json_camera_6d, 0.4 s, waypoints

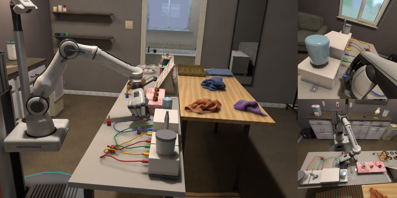R -7 124 1512, 31 91 26, -19 33 -93, 0, tips 25 50 155, 26 79 158, 9 65 88, -14 62 79, -32 59 72. Base. Camera 672, 4 -94 -34
{"arm": {"position": [-0.007, 0.124, 1.512], "rotation": [0.933, -0.236, -0.272, -0.187, 0.328, -0.926], "gripper": 0.000, "thumb": [0.025, 0.050, 0.155], "index": [0.026, 0.079, 0.158], "middle": [0.009, 0.065, 0.088], "ring": [-0.014, 0.062, 0.079], "little": [-0.032, 0.059, 0.072]}, "base": [0.000, 0.000, 0.000]}

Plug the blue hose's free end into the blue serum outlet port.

{"arm": {"position": [0.007, 0.125, 1.510], "rotation": [0.928, -0.230, -0.294, -0.212, 0.324, -0.922], "gripper": 0.000, "thumb": [0.026, 0.063, 0.148], "index": [0.028, 0.067, 0.151], "middle": [0.009, 0.064, 0.089], "ring": [-0.014, 0.062, 0.079], "little": [-0.030, 0.059, 0.072]}, "base": [0.000, 0.000, 0.000]}
